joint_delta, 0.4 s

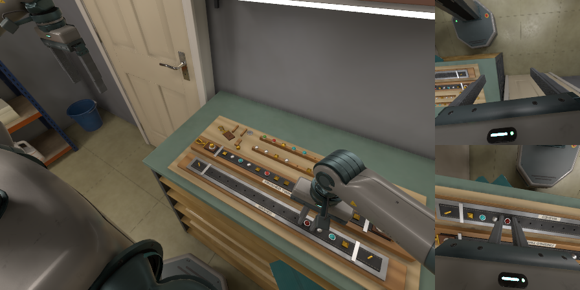R joints 73 69 -83 133 -101 88 -113, 428 -343 47, 0 0 -100, 7 100 0, 22. L joints 119 73 -84 124 -63 112 -123, 401 397 334, 0 0 -100, 0 100 0, 128. Torso joints 711. Base. Camera 118 -285 666, 54 39 -74, 51 -86 -8

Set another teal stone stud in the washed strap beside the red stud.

R510500507502514510500500 B500500500
